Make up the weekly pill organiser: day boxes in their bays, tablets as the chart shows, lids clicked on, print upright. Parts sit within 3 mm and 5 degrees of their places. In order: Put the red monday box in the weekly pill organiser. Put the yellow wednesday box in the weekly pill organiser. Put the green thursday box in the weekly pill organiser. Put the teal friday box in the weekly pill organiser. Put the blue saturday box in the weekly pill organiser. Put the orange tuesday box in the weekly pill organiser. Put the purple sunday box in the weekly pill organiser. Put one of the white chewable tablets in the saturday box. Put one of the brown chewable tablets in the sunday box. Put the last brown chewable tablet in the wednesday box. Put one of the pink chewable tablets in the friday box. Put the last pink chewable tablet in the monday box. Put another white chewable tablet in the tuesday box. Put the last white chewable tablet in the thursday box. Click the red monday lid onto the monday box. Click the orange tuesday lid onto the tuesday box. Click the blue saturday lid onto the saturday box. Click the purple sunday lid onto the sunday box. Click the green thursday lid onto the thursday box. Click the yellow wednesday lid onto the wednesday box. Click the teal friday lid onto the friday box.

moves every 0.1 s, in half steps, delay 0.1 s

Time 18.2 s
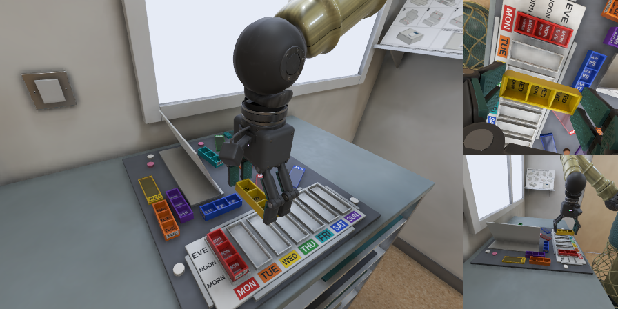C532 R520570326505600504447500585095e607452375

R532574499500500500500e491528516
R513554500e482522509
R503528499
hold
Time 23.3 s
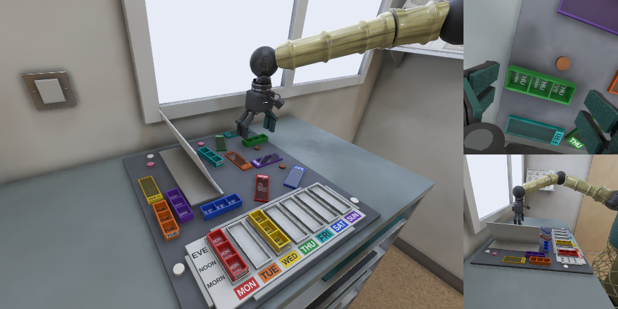C532 R528583425500600500416500446107e640491401

R503522497500498500500
R503526497
R501520498
R499510497
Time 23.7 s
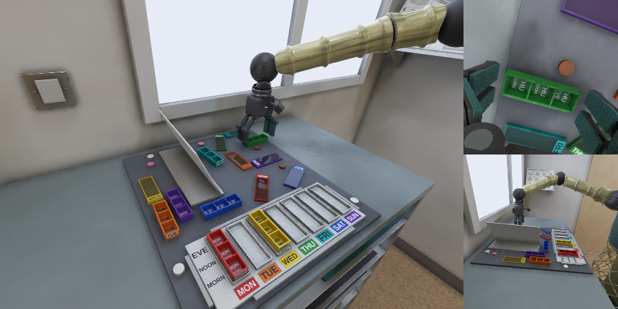C532 R529588425500600500416500445107e640493401

hold
hold
hold
hold
R500498500500500500480
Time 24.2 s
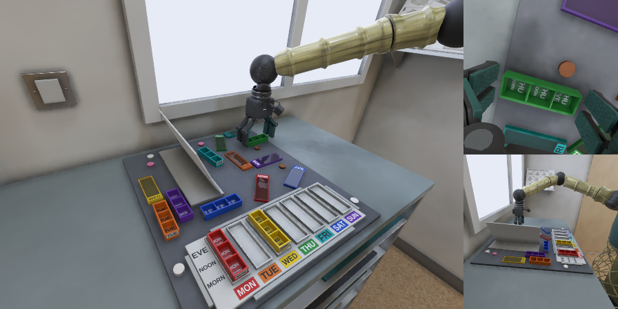C532 R528589425500600500416500445106e639493401

hold
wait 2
R499500497
hold
hold
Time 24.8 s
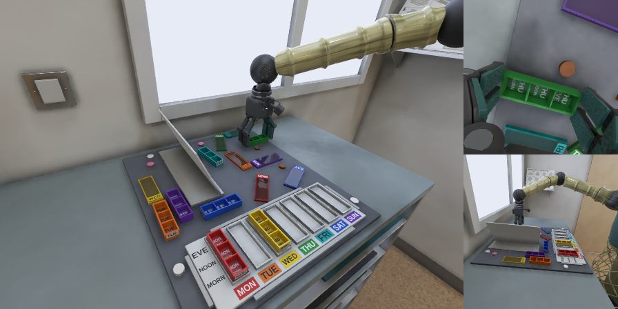C532 R528588425500600500416500446095e640493401

R500484492500504500500
R500468479500510500500
R503464449501524498500e513478493
R507470418501538498500e515474492
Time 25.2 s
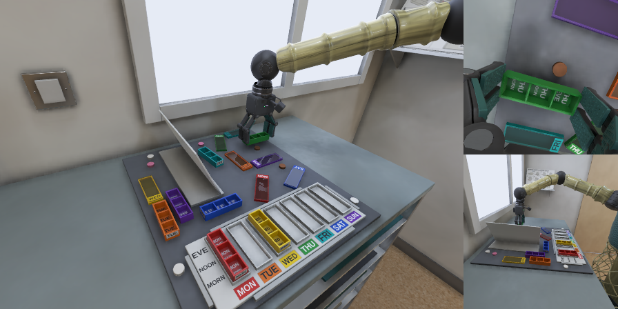C532 R529584420500600500411500454095e641490400

R508478402500546500500e516468490
R506484399498550499500e507468490
R507488397498550499500e501472490
R507492397498550499500e499470489
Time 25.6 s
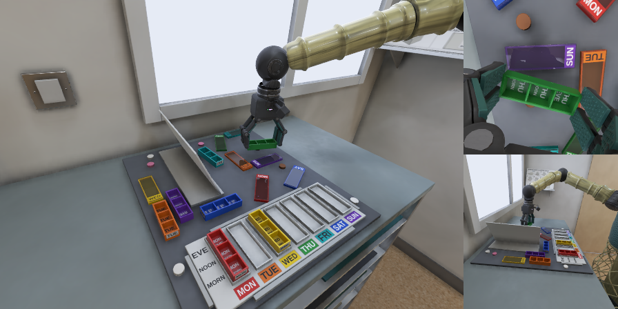C532 R530580399500600501401500488095e643483398

R509494396498550499500e493470487
R508494395498550499500e487470488
R507496397498550499500e483468486
R506496399498550499500e478466485
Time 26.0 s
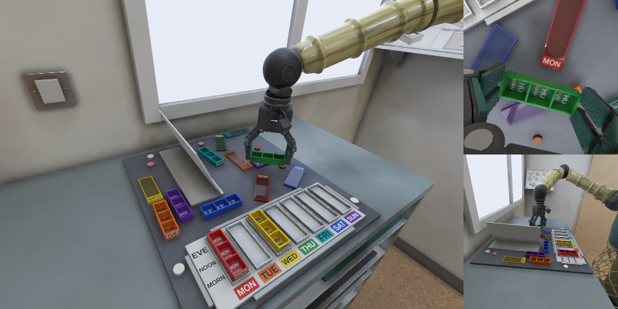C532 R532579376500600501403499526095e641476395

R509498398498550499500e474468483
R507500397498548499500e468466482
R507502397498548499500e463464478
R507502397498550499500e457462476
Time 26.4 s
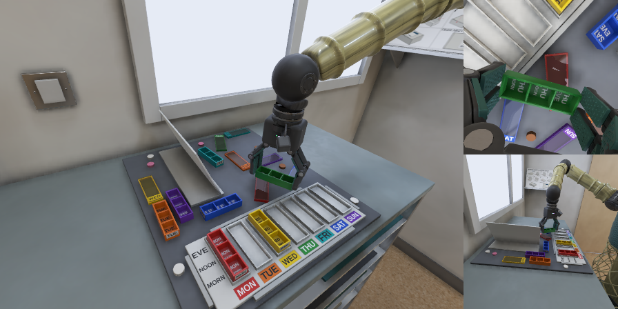C532 R533579354500600501420499560095e634468391

R507504397498550499500e452462472
R506506406498546499500e450464472
R505512430498534499500e458478479
R502516459498522499500e470492489
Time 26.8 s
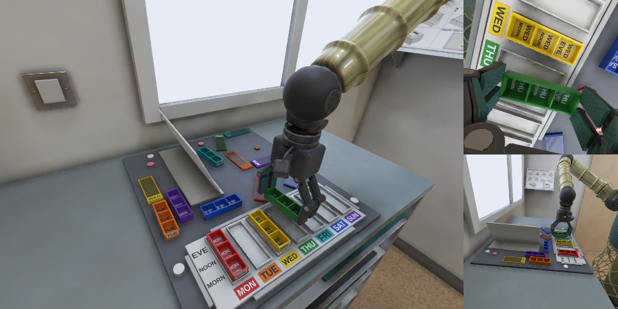C532 R534580335500600501443499582095e624460385

R502514482
hold
hold
R499498497
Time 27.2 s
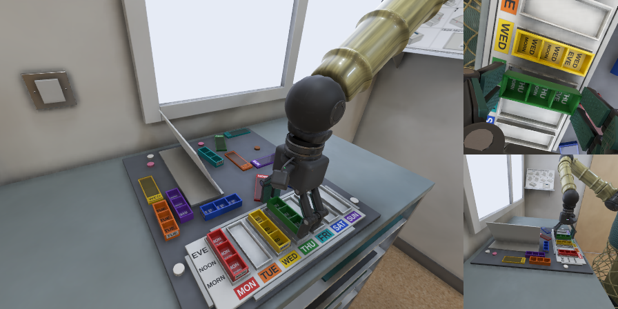C532 R535582332500600500447500585095e622460384

R499500497
R500508500
R500516500
R498518499
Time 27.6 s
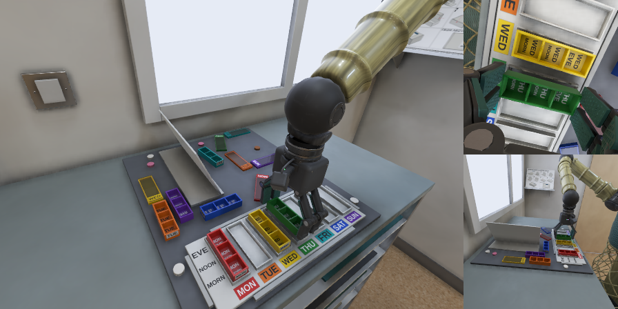C532 R535584332500600500447500585095e620461384

R498516499
hold
R501504498
hold
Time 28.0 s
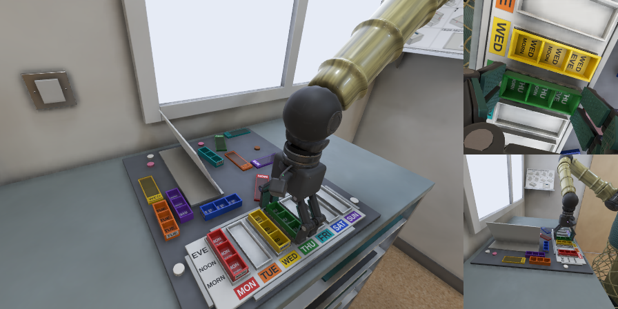C532 R535586332500600500447500585095e619461384

hold
R500498500500500500510
hold
hold
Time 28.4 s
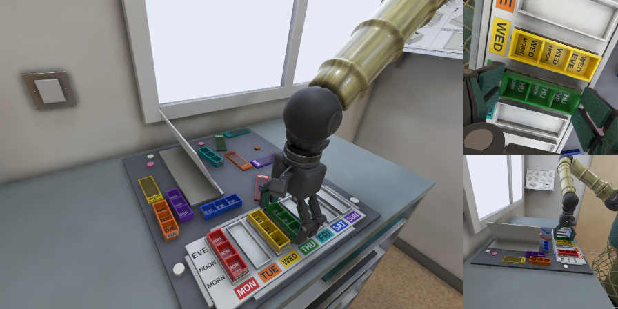C532 R535586332500600500447500585106e619461384

hold
hold
hold
R493486510
R482474524500498500500e515500505
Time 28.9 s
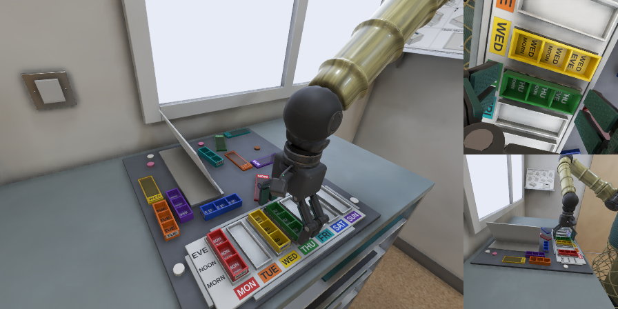C532 R534585333500600500447500585106e620461384

R464474547e512510510
R448482572500496500500e503518511
R438488585500494500500e495520511
R435492587502494501500e488524511
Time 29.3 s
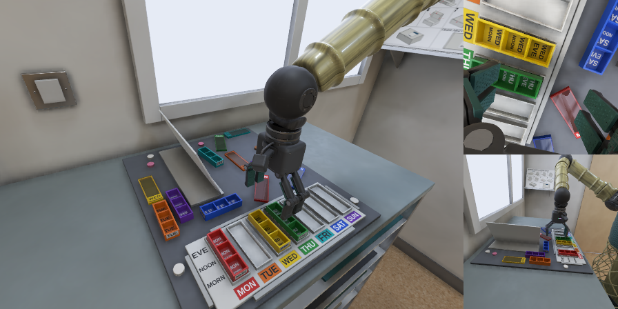C532 R524580347501600499444501583106e621464387

R438494585501494503500e484524510
R437496587e479526508
R437498587502496501500e473524506
R437500587502494501500e469528507
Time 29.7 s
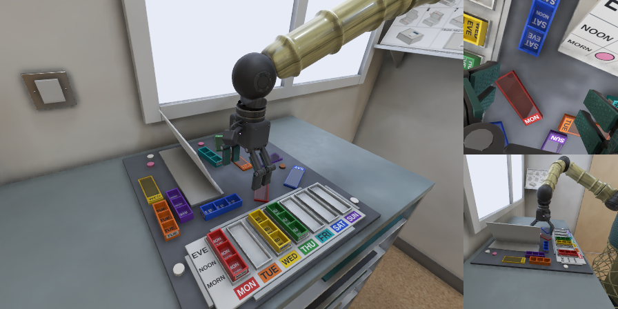C532 R511580367500600499441501581106e616470389

R435502587502494501500e465530506
R438504585502494501500e461530503
R438506585e458532501
R439510581501496503500e458536501
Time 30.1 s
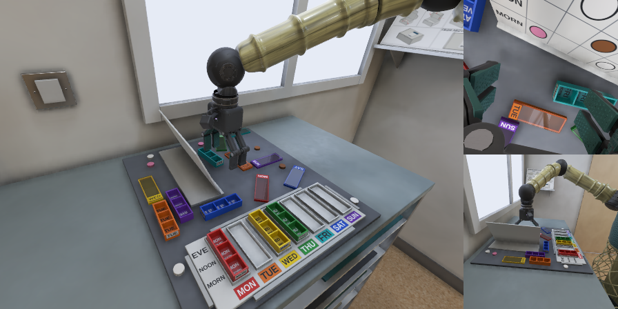C532 R497580386501600499438501578106e608478390

R453514563e465530499
R469516540504496501500e473522498
R483508520504498501500
hold
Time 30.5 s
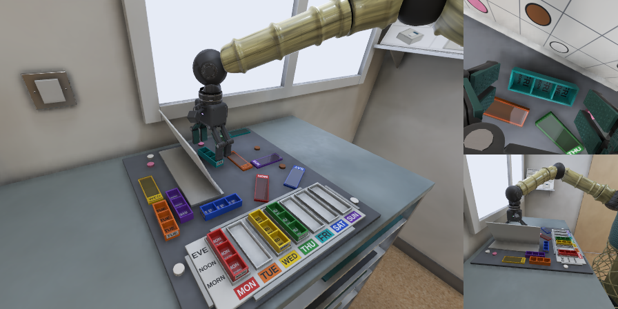C532 R490583396501600500436500577106e601483390

hold
hold
R501512498
R501524498
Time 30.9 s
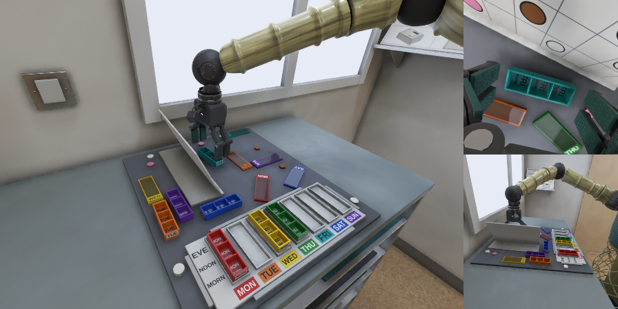C532 R490584396500600500436500577106e601483390

R501526498
R501520498
R501512498
hold
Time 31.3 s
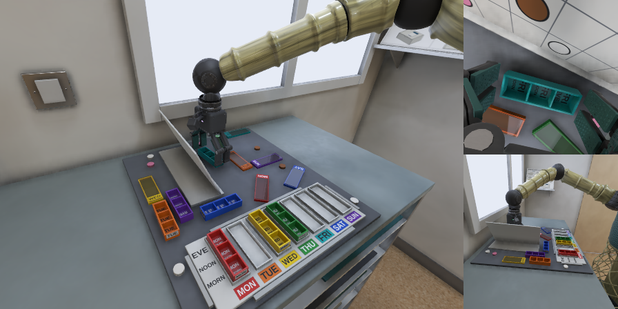C532 R490589396500600500436500577106e600485390

hold
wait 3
R502498501
hold
hold
